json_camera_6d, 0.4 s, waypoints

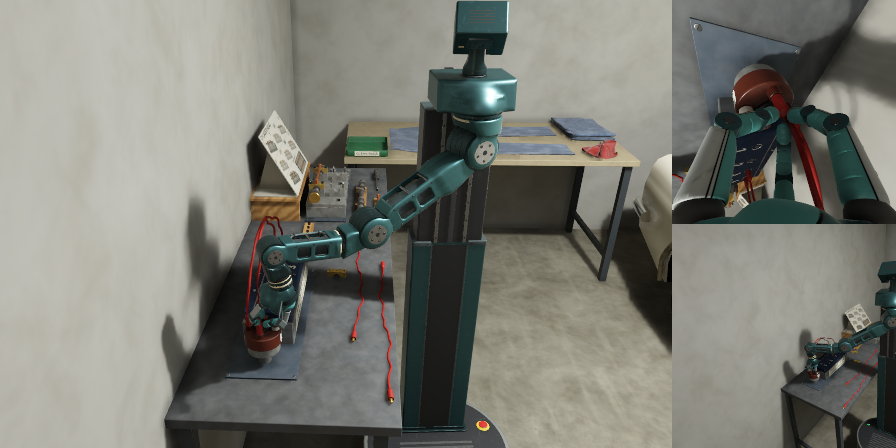R -199 255 1501, -44 65 62, -84 -54 -3, 11, tips 0 -16 152, 12 7 150, -11 6 150. Base. Camera 1069, -1 -90 -44
{"arm": {"position": [-0.199, 0.255, 1.501], "rotation": [-0.319, 0.529, -0.787, -0.839, -0.544, -0.026], "gripper": 0.011, "thumb": [0.000, -0.016, 0.152], "index": [0.012, 0.007, 0.150], "middle": [-0.011, 0.006, 0.150]}, "base": [0.000, 0.000, 0.000]}

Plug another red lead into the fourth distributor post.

{"arm": {"position": [-0.199, 0.256, 1.501], "rotation": [-0.320, 0.529, -0.786, -0.838, -0.545, -0.026], "gripper": 0.029, "thumb": [0.000, -0.030, 0.151], "index": [0.017, 0.010, 0.152], "middle": [-0.018, 0.010, 0.152]}, "base": [0.000, 0.000, 0.000]}
